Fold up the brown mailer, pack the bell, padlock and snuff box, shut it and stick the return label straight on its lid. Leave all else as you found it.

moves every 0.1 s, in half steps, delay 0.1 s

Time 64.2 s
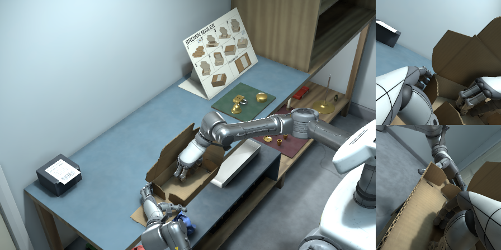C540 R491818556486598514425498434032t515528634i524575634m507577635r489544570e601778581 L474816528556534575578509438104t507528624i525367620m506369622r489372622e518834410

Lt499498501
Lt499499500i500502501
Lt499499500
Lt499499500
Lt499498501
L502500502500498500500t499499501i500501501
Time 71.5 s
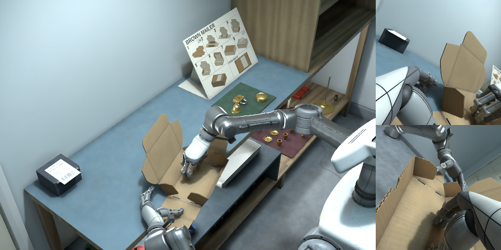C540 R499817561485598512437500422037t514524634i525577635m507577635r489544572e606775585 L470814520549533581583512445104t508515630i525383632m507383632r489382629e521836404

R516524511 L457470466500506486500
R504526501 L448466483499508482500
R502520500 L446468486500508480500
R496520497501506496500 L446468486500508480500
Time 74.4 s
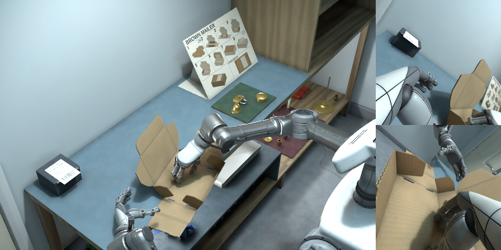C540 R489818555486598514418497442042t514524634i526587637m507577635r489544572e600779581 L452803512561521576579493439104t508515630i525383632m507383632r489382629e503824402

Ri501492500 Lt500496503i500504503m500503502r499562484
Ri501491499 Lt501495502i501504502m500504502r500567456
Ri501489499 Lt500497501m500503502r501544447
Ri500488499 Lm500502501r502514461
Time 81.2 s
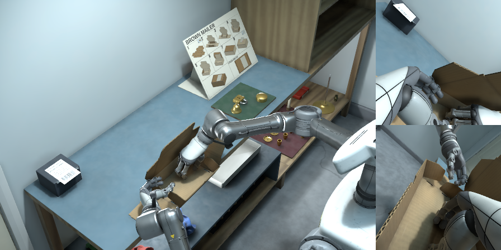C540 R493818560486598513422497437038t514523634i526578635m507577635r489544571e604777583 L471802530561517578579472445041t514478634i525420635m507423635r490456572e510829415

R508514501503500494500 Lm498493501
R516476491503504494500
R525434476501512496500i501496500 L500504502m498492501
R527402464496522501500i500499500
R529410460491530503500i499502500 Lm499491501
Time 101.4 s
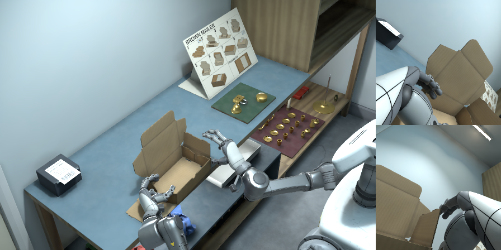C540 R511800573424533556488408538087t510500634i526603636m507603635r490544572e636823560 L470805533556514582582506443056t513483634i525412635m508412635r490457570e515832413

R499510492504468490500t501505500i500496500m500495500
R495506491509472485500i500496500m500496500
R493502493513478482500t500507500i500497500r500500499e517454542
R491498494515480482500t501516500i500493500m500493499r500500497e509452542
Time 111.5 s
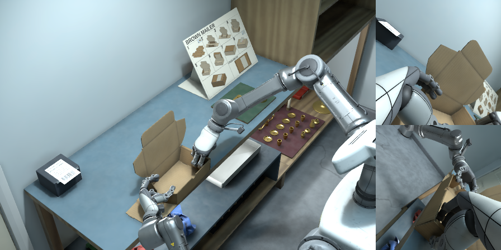C540 R505814570482596519441504420017t517538633i526571635m507570634r489545565e602724585 L470805533556514582582506443056t513484634i525412635m508412635r490457570e515832413

R503506505491500507500t501516494m500491497r500501499
R505502505481498513500t501517494i499489498r500500499
R507500507477498516500t501518493m499490497r500500499
R505496507477500516500t501519493i498488497r500500499
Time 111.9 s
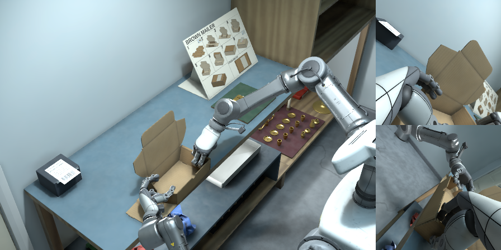C540 R505814570476596510441494419015t517538632i526571635m507569634r489546563e609732589 L470805533556514582582506443056t513484634i525412635m508412635r490457570e515832413

R503494505477500518500t501519493i498487496m499489496r500500499
R504492503477500518500t502522491i498485495m500486494
R502494502484500511500t502522491i498484495m500485494r500500499
Rt502523491
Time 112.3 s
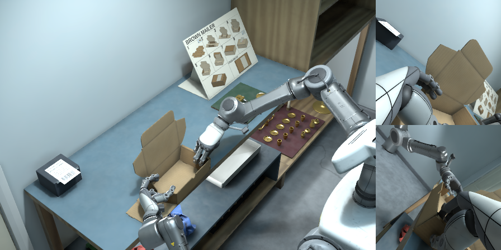C540 R505813570465593495443474422013t517540632i526570635m507570635r489546562e615742591 L470805533556514582582506443056t513484634i525412635m508412635r490457570e515832413

Rt502523491i497484495m499485494r499501499
R500498498t502524489
R500498498500500502500t502524489i498487495r500501499
Rt502523490
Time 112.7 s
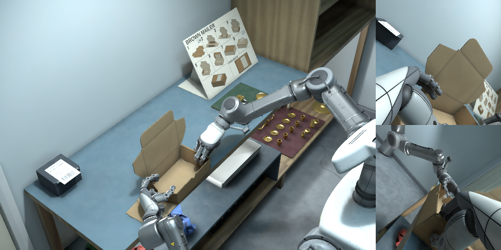C540 R505813571464593494444473422008t517541632i525565635m507566635r489546561e616742591 L470805533556514582582506443056t513484634i525412635m508412635r490457570e515832413

Rt502523490m499488494
Rt502522490i498490496
Rt502524490i498490497m499488495
Rt502523490
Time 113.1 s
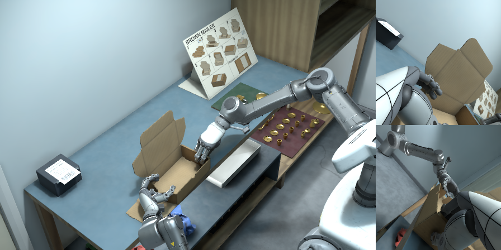C540 R505812571464593494444473422004t518543631i525563634m507564634r489547561e616742592 L470805533556514582582506443056t513484634i525412635m508412635r490457570e515832413

Rt501523490
Rt501523489m499487494
R497500493502500498500t501523489
R497502493510500492500t501523489
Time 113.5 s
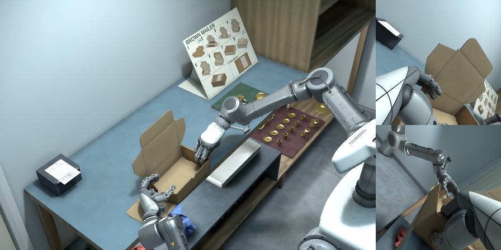C540 R505812571464593494444473422004t518543632i525563634m507564634r489547561e616742591 L470805533556514582582506443056t513484634i525412635m508412635r490457570e515832413

R497504493519502487500t501523489
R495504493523502484500t501523489
R495506491525500482500t501523489
R495506493526500480500t501524489
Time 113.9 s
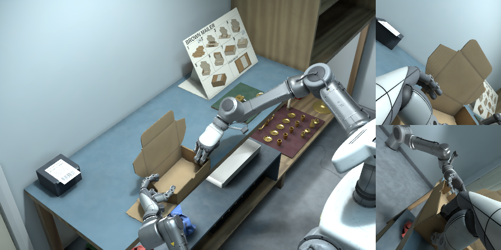C540 R505814571472596506442488420004t518543632i525563634m507563634r489547561e609732589 L470805533556514582582506443056t513484634i525412635m508412635r490457570e515832413

R497508495523500482500t501524489m499489495
R499508496516500489500t501524489
Rt501524489
Rt501525488m499491496
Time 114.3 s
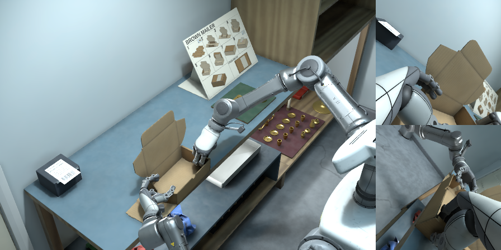C540 R505814570481596519441505419004t517542632i525562634m507562633r489547561e603724585 L470805533556514582582506443056t513484634i525412635m508412635r490457570e515832413

Rt501525488
Rt501525488
Rt501525488
Rt500522491i499493498m500492497
R500510500t499518493i500495499m500494498r500500499
R500514500t499515494i500496499m500495498
R502516500t498513495i500497499m500496499
R502518500t498511496i500498500m500498500
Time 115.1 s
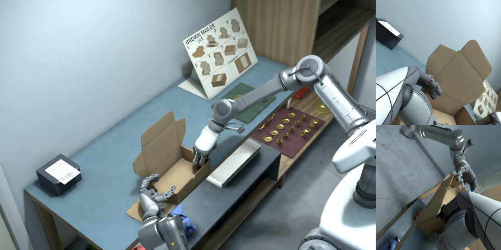C540 R505814570481596519441505419004t517542632i525563634m507562633r489547560e603725585 L470805533556514582582506443056t513484634i525412635m508412635r490457570e515832413

Rt498510497
Rt498512496i500498499
Rt498513496i499495499m499495499
Rt498512496i499496499
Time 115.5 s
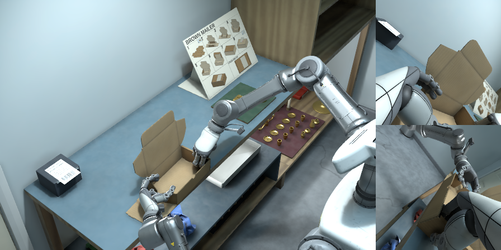C540 R505815570481596519442505419005t517542633i525563635m506563635r489547560e602725585 L470805533556514582582506443056t513484634i525412635m508412635r490457570e515832413

Rt498512496
R500508500t497510497
R500510500t497509497i500497499m500497499
R500514500t497508497i500498499
R500518500t497508497
R500520500t497509497i500499500m500498500
R502516500t497510497
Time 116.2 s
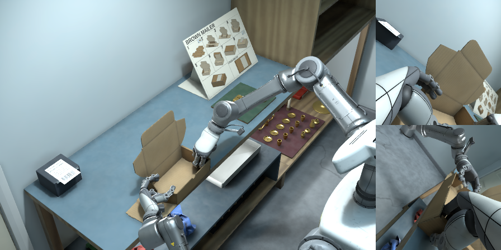C540 R505817570481596519441505419005t517541633i526563635m506563634r489547560e602726585 L470805533556514582582506443056t513484634i525412635m508412635r490457570e515832413

Rt497511496i500498499m500497499
Rt497510496
Rt496508498i500498500m500497499
Rt496509497m500498499
Rt497511496i499497500m500497499
Rt496509497i499498499
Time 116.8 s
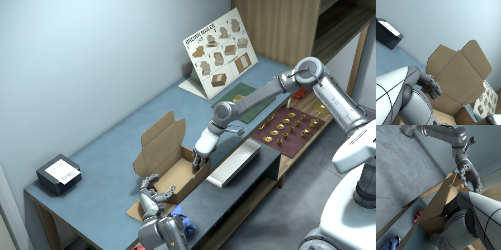C540 R505817571481596520441505419005t517541633i526563635m506563635r489547559e602726585 L470805533556514582582506443056t513484634i525412635m508412635r490457570e515832413

Rt497506498i500499499m500498499
Rt499502500i501500500m500499500
Rt500499500m500501500
Ri500501500
Rt500499500m500501500
Ri500502500m500502500
hold
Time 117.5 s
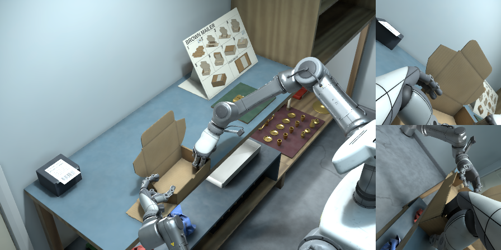C540 R505817570481596520441505419009t517539633i526565635m506564635r489547558e602726585 L470805533556514582582506443056t513484634i525412635m508412635r490457570e515832413

Ri500501500m500501500
Rt500500499
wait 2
Rr500501502
hold
Rt499497501i499498500m500499500r500497513 L500502500
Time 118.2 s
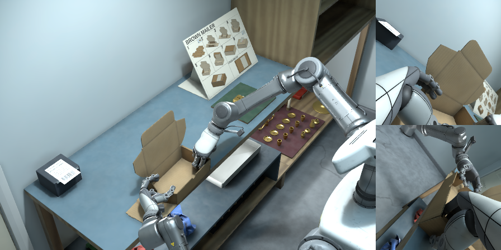C540 R505817570481596520441505419011t517538633i526566635m506566635r489547559e602726585 L470805533556514582582506443056t513484634i525412635m508412635r490457570e515832413

R502506500t500499502i499496501m500496501r500496513 L500490500
R502502500i500496500 L502474500
R504504501t500503501i500494500m500496500 L504460499m499500500
Rt501505500 L507458493497500504500t500501500r500500501
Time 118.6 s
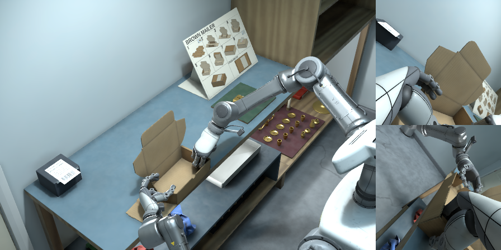C540 R505816570481596520441505419009t516537634i526563636m506563636r489543568e603726585 L470802533556514582582505443057t513485634i525412635m507412635r490457570e514832414

Rt501505500i499498499m500499499 L507466481488500512500t500501500
R504508499t500502500i499497499m500498499 L507478471478500521500
R511508494498502498500t501513496i498490497m500492497r500501502 L506482467473500526500
R519508485498504498500t503524490i497484495m499487494r500501499 L508484467473500528500
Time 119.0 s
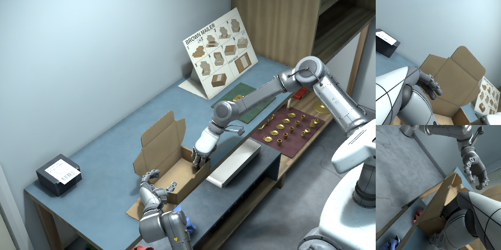C540 R505816570481596520441505419007t517540635i526563636m507563636r489543568e603725585 L472796529554528580581508442058t513486634i525412635m507412635r490457571e509829410

R526506480500504498500t504532484i496481492m499484491r500501497 L509484469472500530500
R526506480500504498500t504532484m499485492 L511486471472500530500t500501500i500499500
R523504482500504498500t504533484i496481492r500501497 L508488477472500530500
R523504482500504498500t502524490i498487495m500490495r500500498 L509492483474502530500m500499500
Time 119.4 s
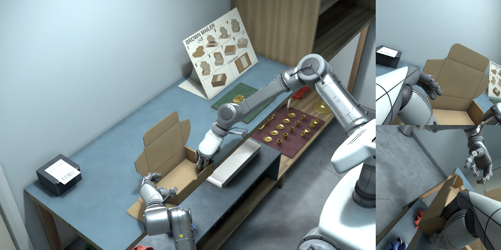C540 R509816567482596520439505421003t517540634i525560636m506560635r489544565e606722586 L473795522544554572580513441059t513486634i525412635m507412635r490457571e502823406

Rt501507498i500496499m500497499r500500501 L510492488474504530500
Rt500499500i500501500m500501500 L510494490474506530500t500501500i500499500
L509492493476504530500
R504494499t500502500i499500500 L509494493476504530500t500501500m500499500
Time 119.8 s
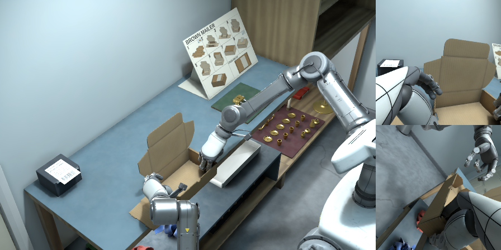C540 R511816565483596520438505422006t516538635i526561636m506561635r489544566e606721586 L474794519532574559575519436060t512487634i525411635m507411635r490457571e495816405

R502456498t500502500 L512494492474504530500
R498418498500502500500t500500499i500501500m500502500 L512496492474504530500t500501500i500499500
R489404492498504500500t499495499i500507500m500506500r500500501 L514496492476506530500
R474420487496510499500t500499499i500503499m500502500r500499502 L512496492476506530500t500501500m500499500
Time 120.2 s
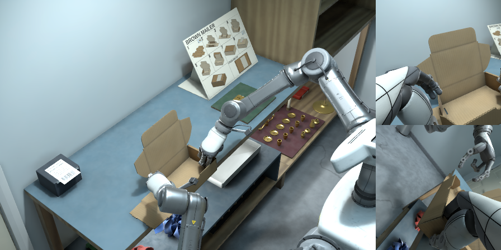C540 R511806565483596520437505423009t516538634i525563636m506563635r489544566e608712583 L475794517515589544569523431062t512488634i525410635m507410635r490457571e488809407

R443456480490520498500t500497500i500504499m500503500 L511496494474504530500
R423494476488528498500t500498500m500502500r500499503 L511498496474504530500t500501500i500499500
R430534480490524498500t499495500i500505500m500506500r500500503 L511500496474504530500
R451560487494516499500t499492500i500507500m500509500 L511500494477504526500
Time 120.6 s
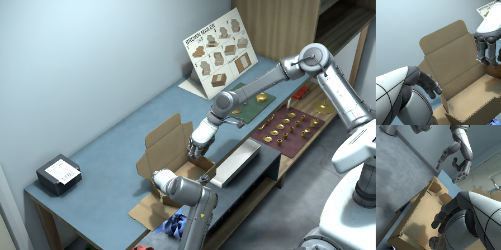C540 R499799561487598516426501433017t516534634i525567635m506567635r489543569e597711578 L476794515495596527561525425063t512489634i525409635m507410635r490457571e483802411

R474584496498508502500t498490500i500509500m500510500 L509498495487502516500
R489594502t499493500r500500501
R497580504
R500556500
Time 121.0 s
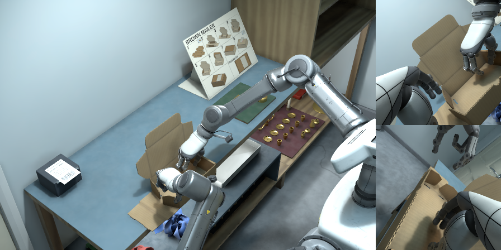C540 R493816560489598514423500436036t514525634i525577635m506577635r489543571e591724579 L477794515486597520558524422064t512489634i525409635m507410635r490457571e482800412

R502528498
Ri501503501
Ri502504501
Ri502505502
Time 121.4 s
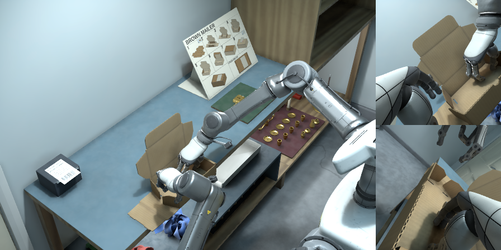C540 R493818560486598514423498437036t514524634i524574634m506578635r489543571e591726580 L477794514486597520558524422064t512489634i525409635m507410635r490457571e482800412

R506524501i502505502
Ri502506502
L502498500
R506524501503500496500i503507503
Ri503508503 L502498502
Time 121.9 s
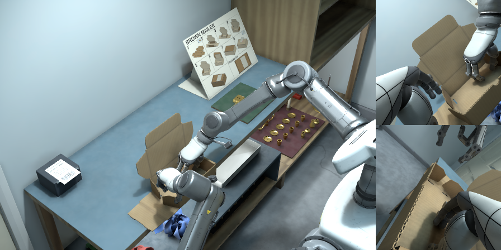C540 R492818560486598514423498437036t514524634i525574634m506578635r489543571e591726580 L477794514486597520558524422064t512489634i525409635m507410635r490457571e482800412

Ri503509503
hold
Ri503510502 L500500500
Ri503511502 L484512507496494497500t499503500i500497500m500496500
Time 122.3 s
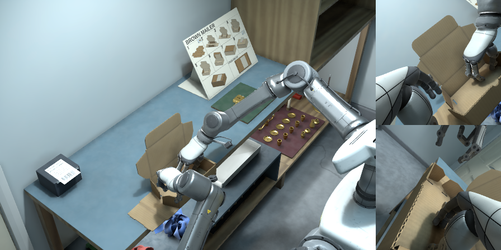C540 R492818560486598513422498437036t514524634i526574635m506578635r489543571e591726580 L477794515486597520558524422064t512489634i525409635m507410635r490457571e482800412

Ri503512502 L460530519491484494500t500501500i500501500m500499500
L447546527487476492500t500503500i500497500m500497500
Ri502513502 L448556530488476490500t499505500i500495500m500495500
L461566528490478490500t499506500i500493500m500493500
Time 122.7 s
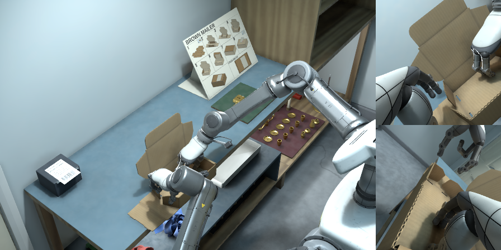C540 R492818560486598513422498437036t514524634i526575635m506578635r489543571e591726580 L468803519490599511569514429071t512492634i525406635m507406635r490457571e483800419

Ri502513502 L475576524491482492500t499505500
Ri503514502 L499564528495488495500
L520536538
Ri503515502 L531512542
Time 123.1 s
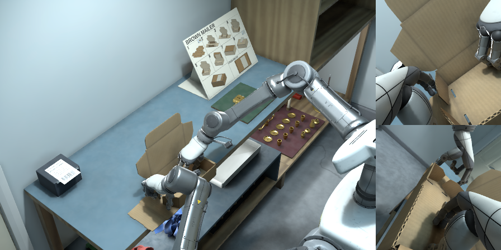C540 R493818560486598513422498437036t514524634i525575635m506578635r489543571e592726580 L467815525494600505576508435080t511497634i525401635m507401635r490457571e487804425

L534502538
Ri503516502 L532500536
L530500536i501499500
Ri503517502 L532500538
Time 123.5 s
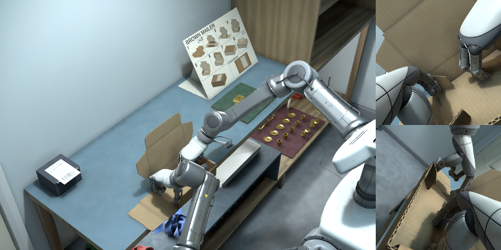C540 R493818560486598513422498437036t514524634i525575635m506578635r489543571e591726580 L474815533494600505576508436079t511496634i525401635m506402635r490457571e490804433

L532500538
Ri503517502 L523500528m501498501e507492528
R505526497i503517501 L510500512500500500500t500501500
L481500480m502495500
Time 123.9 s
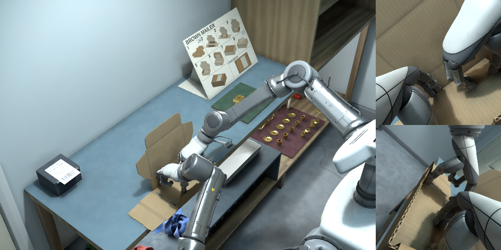C540 R493818561486598513422498437037t514524634i525576635m506578635r489543571e591726580 L479815538493600506576509436077t511495634i526401635m506404636r490457571e491803438

Ri503518501 L451498443i500501500
Ri503517502 L437492418502500502500t499504500i500499500m501494500
Ri503517502 L446488415507500507500i500499500m500496500
L470484426513500517500t500502500
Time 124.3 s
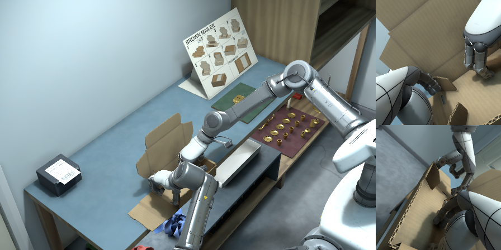C540 R493818561486598514422498437037t514524634i525577635m506578635r489543571e592726580 L469814525491599508576512436084t510499634i526400635m508398636r490457571e488805424

L495482438520500524500i500498500m499500500e500522417
L509480447523500528500e510526421
L517482450525500531500t500501500i500498500m499500500e519530424
Ri503517502 L518486454525498531500
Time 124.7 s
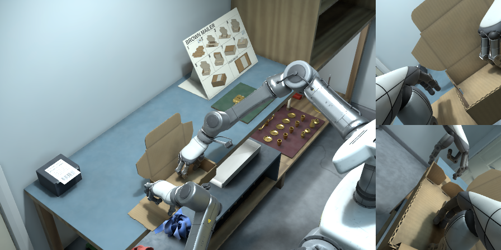C540 R493818561486598514422498437037t514524634i525577635m506578635r489543571e591726580 L469809514472593524571537440085t510499634i526398635m507398636r490457571e489810407

Ri503517503 L517490460525496531500i500499500
Rt500499500 L517498471523490530500t500502500i500498500m500498500
L518504479521486530500t500501500i500499500m500499500
L517508487521484530500t500503500i500497500m500497500e541540485
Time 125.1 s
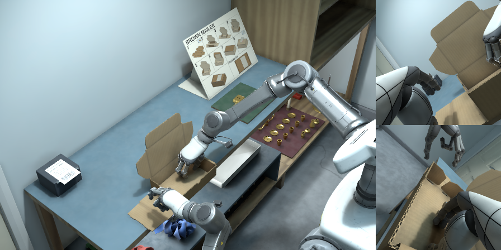C540 R493818561486598514422498437037t514524634i525576636m506578635r489543571e592726580 L471807507451579536563561452089t510501634i526397635m507397636r490457571e498819398

L516510491521484530500t500501500i500499500m500499500
L516514493521484532500t500502500i500498500m500497500
L515518497521486532500
Ri504518501 L514522498520490534500m500499500e530522493
